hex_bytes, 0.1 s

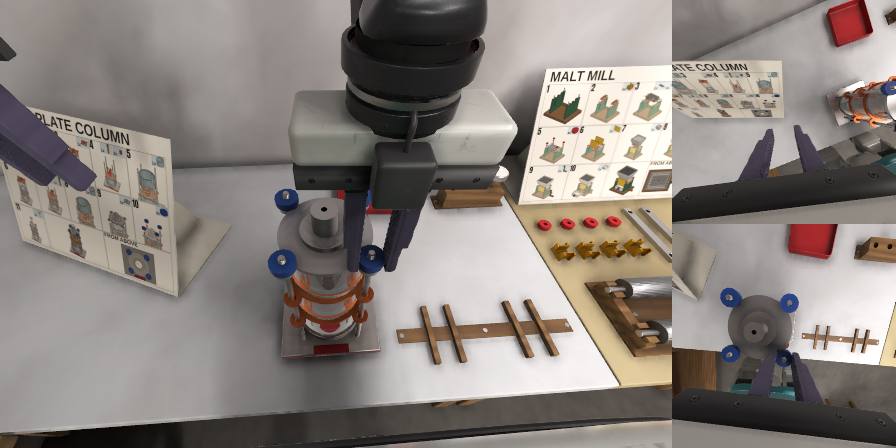R 37 251 160, 0 100 0, 100 0 1, 27. L -302 204 236, 3 99 14, 98 0 -18, 37. Base. Head -4 51. Camera 522, 0 78 63, 100 0 0

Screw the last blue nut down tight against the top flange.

8008008007FF801966E23800800800800800800B5C800800800800800
